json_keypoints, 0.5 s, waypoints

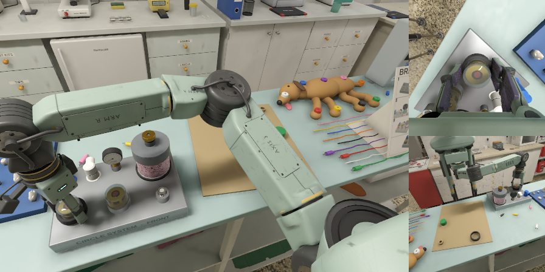R 510 450 73, 0 1 -100, 74 68 1, 59. Base. Camera 192 255 558, 68 -24 -69, -28 -96 5
{"arm": {"points": [510.3, 448.8, 193.1, 481.1, 423.3, 72.9, 539.4, 476.6, 73.3]}, "base": [0.0, 0.0, 0.000]}

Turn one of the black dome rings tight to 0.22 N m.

{"arm": {"points": [510.4, 448.8, 191.9, 478.1, 459.9, 71.9, 542.9, 437.9, 71.9]}}
